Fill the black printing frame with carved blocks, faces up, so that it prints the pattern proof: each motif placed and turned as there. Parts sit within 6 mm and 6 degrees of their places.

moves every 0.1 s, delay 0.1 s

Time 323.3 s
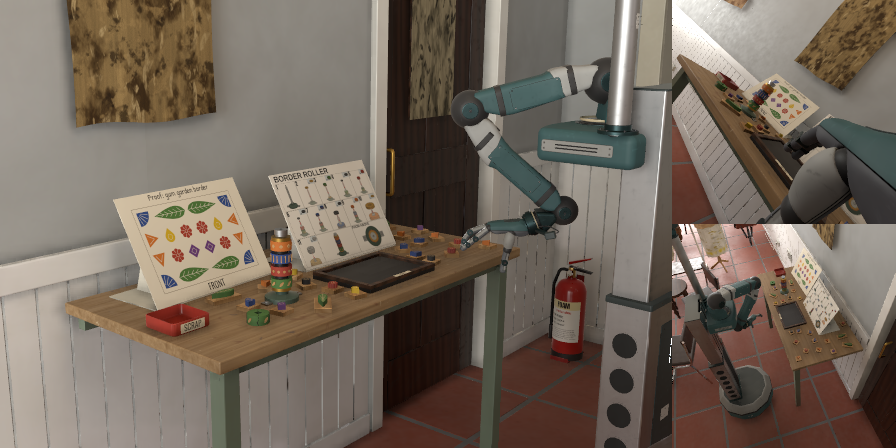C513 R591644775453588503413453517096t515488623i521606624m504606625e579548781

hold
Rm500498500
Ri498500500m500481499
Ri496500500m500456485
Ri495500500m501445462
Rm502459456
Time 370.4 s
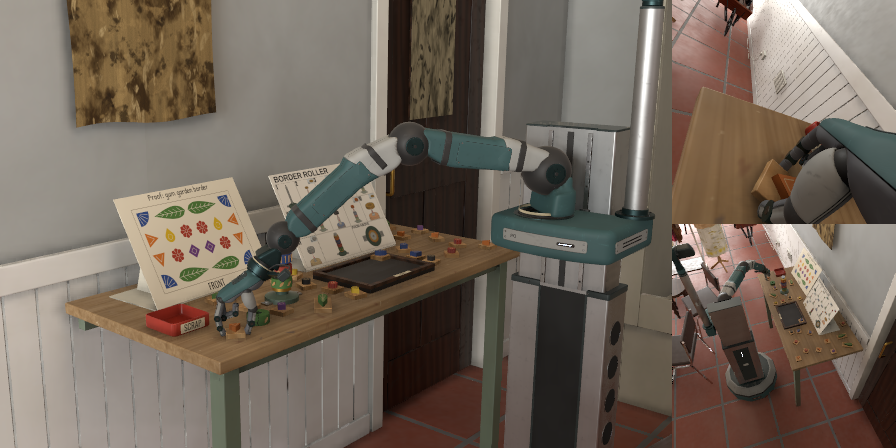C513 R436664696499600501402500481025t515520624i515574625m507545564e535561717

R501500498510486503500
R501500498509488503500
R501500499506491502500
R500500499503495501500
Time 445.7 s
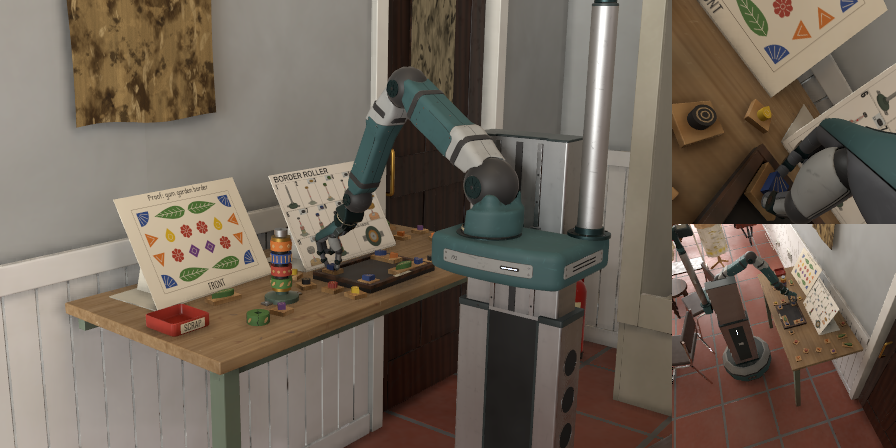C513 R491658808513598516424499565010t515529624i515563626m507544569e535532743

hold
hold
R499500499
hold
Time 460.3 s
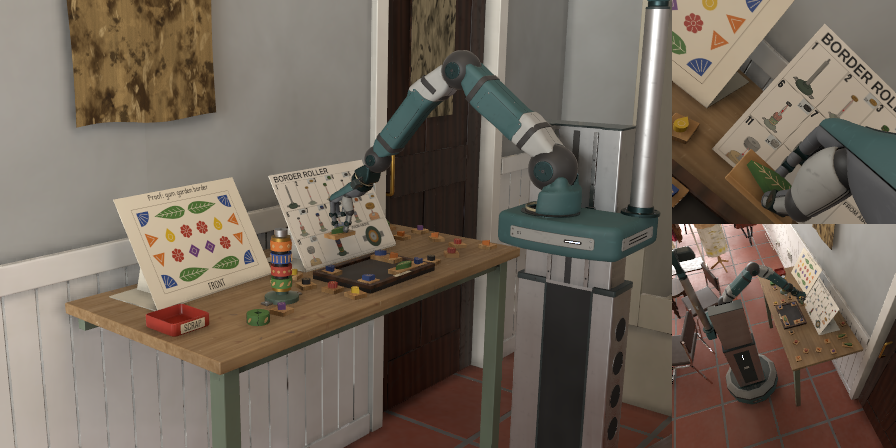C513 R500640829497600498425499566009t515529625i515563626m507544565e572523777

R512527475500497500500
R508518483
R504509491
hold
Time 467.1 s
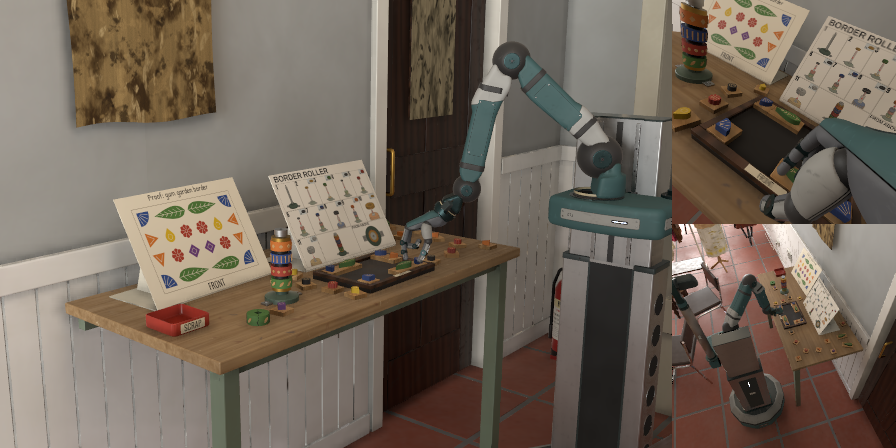C513 R552650806480594472418500557016t515525625i515569626m506544575e614518805

B456500499
B465500499
B474500500
B484500500
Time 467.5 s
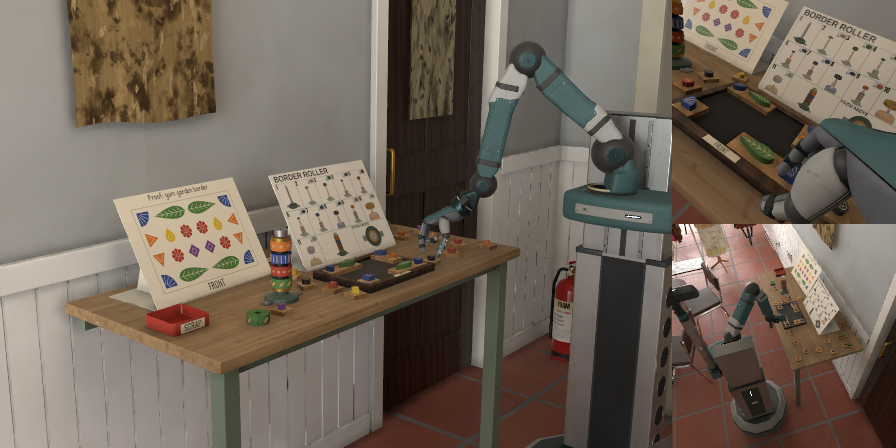C513 R563650819480594472418500557016t515525625i515569626m506544575e623518815

hold
B499500496
B501500490
B501500483
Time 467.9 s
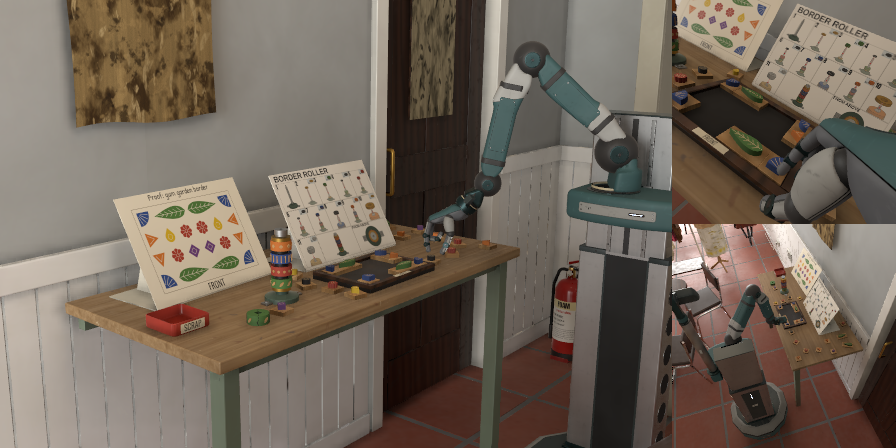C513 R565650822480594472418500557016t515525625i515569626m506544575e626518819

B500500476
R500500500 B500500469
R500500501 B500500463
B500500457
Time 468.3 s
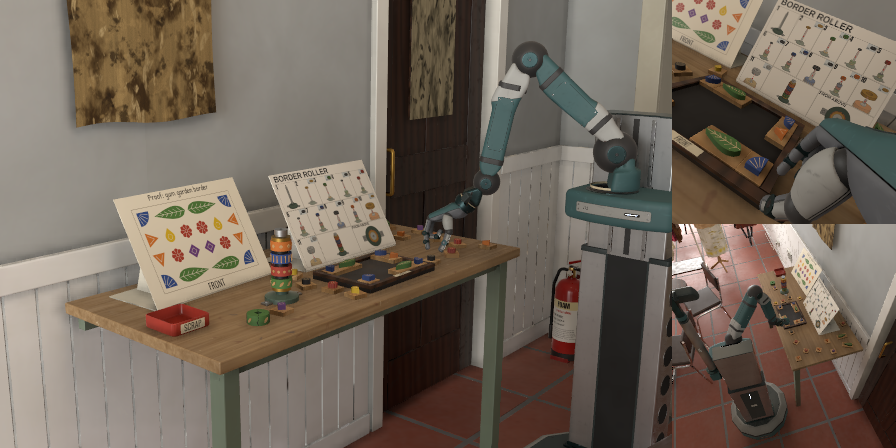C513 R566650831478594474422500563016t515525625i515569626m506544574e626518823

B500500451
B500500446
B500500441
B500500436
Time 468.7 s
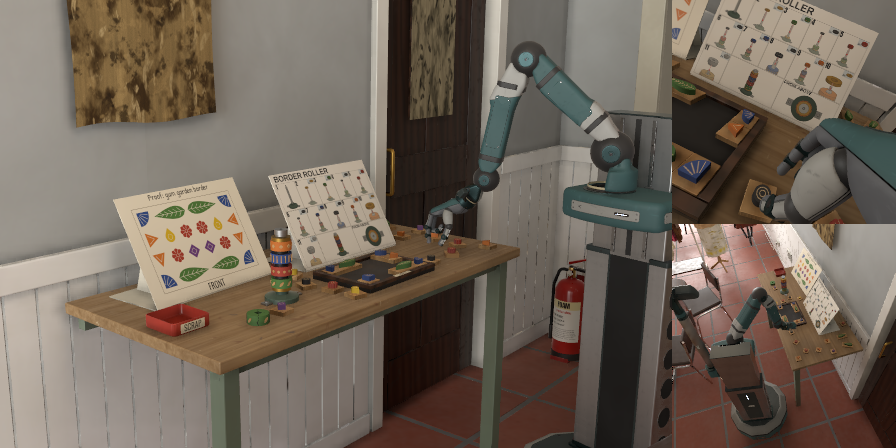C513 R569650850475594477432500573016t515525625i515569626m506544574e627518833

R501500501 B500500431
B500500428
B500500425
B500500422
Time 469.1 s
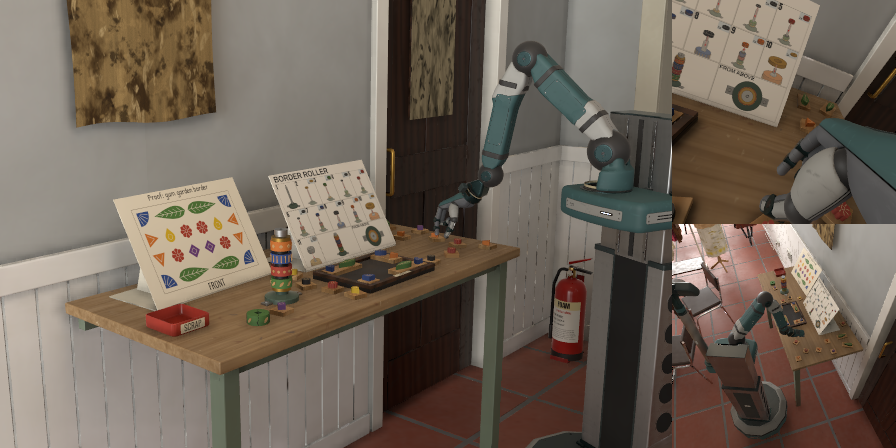C513 R578650875471594483449500586016t515525625i515569626m506544575e632518847

B500500420
B500500419
B500500417
B500500416
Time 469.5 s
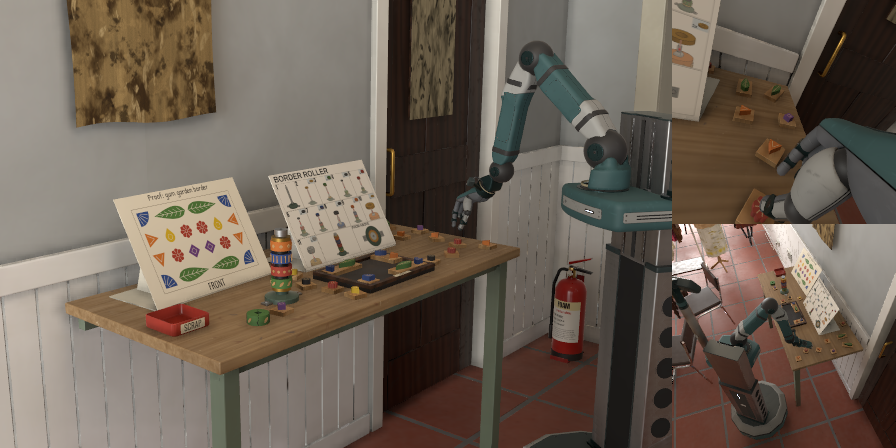C513 R596650901468594491471500596016t515525625i515569626m506544575e641518861

B500500416
B500500416
B500500418
B500500419
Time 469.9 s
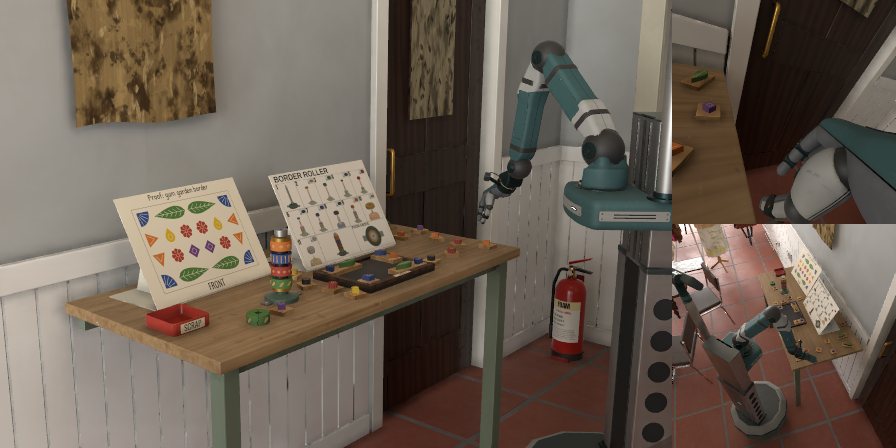C513 R623650926466594500500500600016t515525625i515569626m506544575e657518875

B500500422
B500500424
B500500428
B500500431
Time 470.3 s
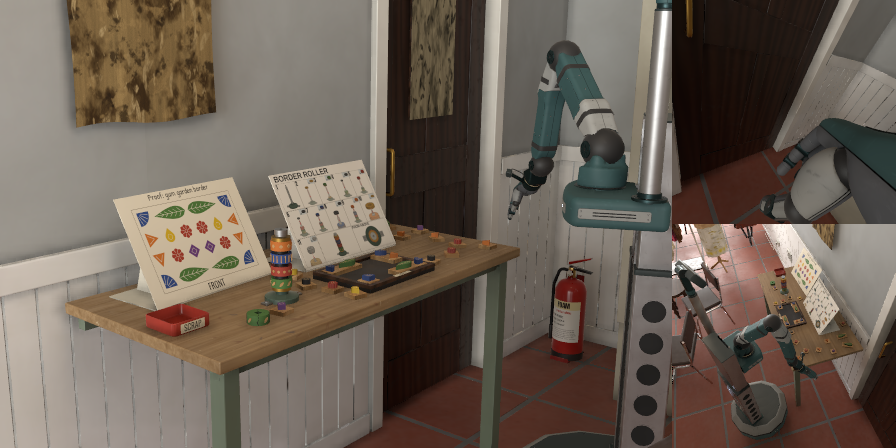C513 R651650940467594508523500597016t515525625i515569626m506544574e671518883

B500500436
R500500500 B500500441
B500500446
B500500451
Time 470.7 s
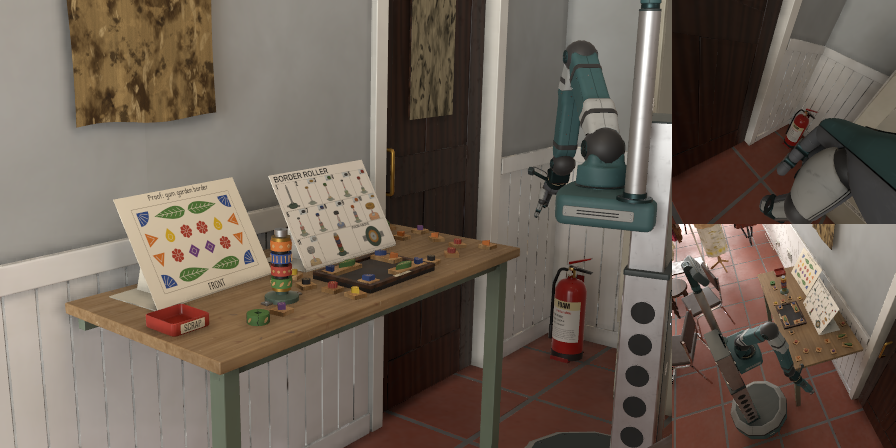C513 R675650946469594514541500591016t515525625i515569626m506544575e683518886

R500500500 B500500457
B500500463
B500500469
B500500475
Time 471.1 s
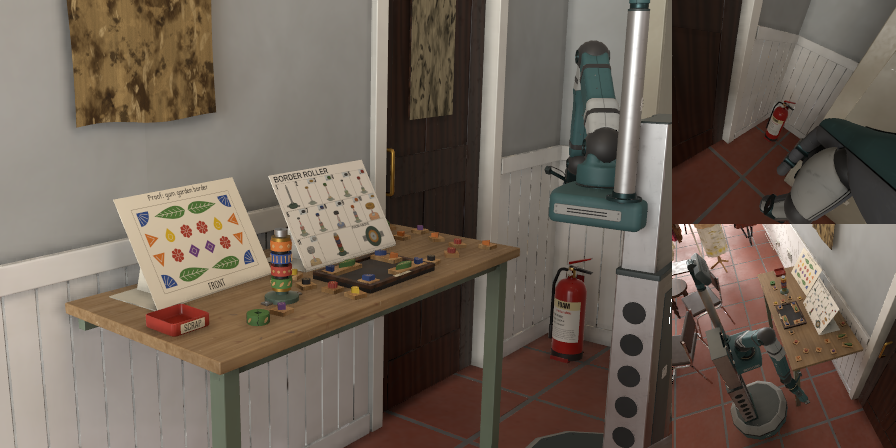C513 R689650947471594518552500586016t515525625i515569626m506544575e690518887

R500500500 B500500482
R499500500 B500500489
B501500496
B510500500
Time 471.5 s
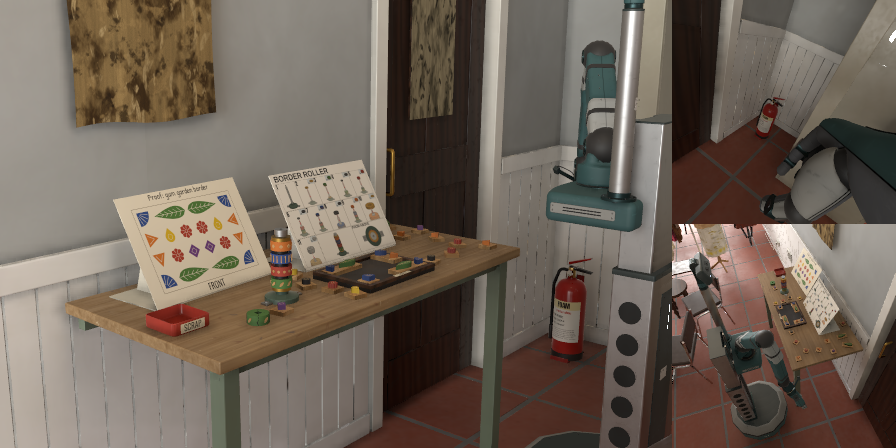C513 R697650947472594520557500582016t515525625i515569626m506544574e694518887

B524500501
B535500500
B535500500
B526500500
